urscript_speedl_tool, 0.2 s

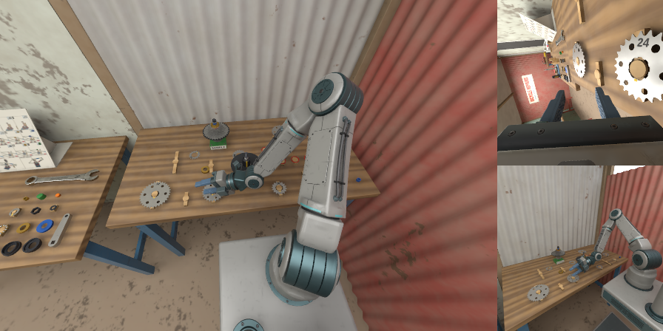R -185 629 370, -93 38 1, 38 93 -1, 50. Base. Head -7 52. Camera 730, 0 79 61, 100 0 0

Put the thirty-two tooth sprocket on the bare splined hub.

speedl(in_tool([-0.013, -0.065, 0.215, -0.29, -0.13, -0.05]), a=5)
rq_move(140)
set_base([0.000, 0.000, 0.00])
set_head([0.00, 0.00])
